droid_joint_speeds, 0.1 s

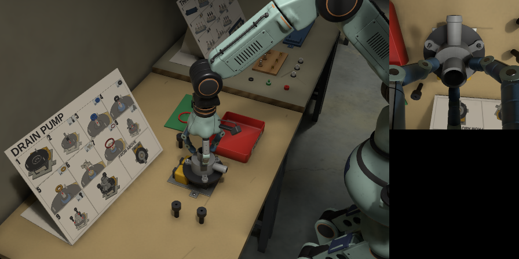R joints -39 32 94 -7 49 -26, 402 336 119, 1 0 -100, 35 94 0, 47, tips 0 -32 146, 27 16 146, -27 16 146. Torso joints 272. Base. Camera -73 1094 976, 42 -63 -65, -83 -56 1

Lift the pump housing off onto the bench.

[0.00, 0.00, 0.00, 0.00, 0.00, 0.00, 0.72, 0.000, 0.028, 0.000, -0.024, -0.012, 0.000, 0.024, -0.012, 0.000, 0.000, 0.000, 0.000, 0.00]
